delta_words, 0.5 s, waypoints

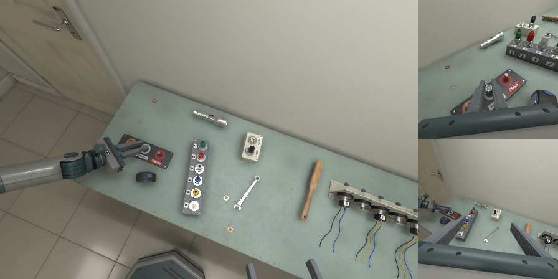R 180 487 -106, -7 50 86, 99 10 3, 128. L -233 802 271, 64 60 48, 60 0 -80, 19. Base. Camera 1656, 5 93 35, 100 -5 0

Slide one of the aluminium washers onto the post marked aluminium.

R right 0 tipaway 0 L down 25 near 1 close 2
